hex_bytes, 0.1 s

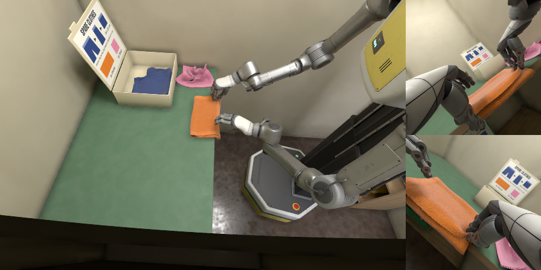R 101 847 727, -26 97 -3, -96 -26 -12, 0, tips 17 41 135, 26 55 136, 9 54 137, -11 52 132. L 136 829 537, -63 74 23, 70 67 -25, 86, tips 10 0 134, 25 -101 136, 7 -102 136, -11 -102 132. Base. Camera 1654, 3 87 50, 100 -3 0

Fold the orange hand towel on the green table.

7FD8087F3800800800FFF8008008008008008008008008008008008008008008008008008002C5800800800800800800800800800800800800800800800
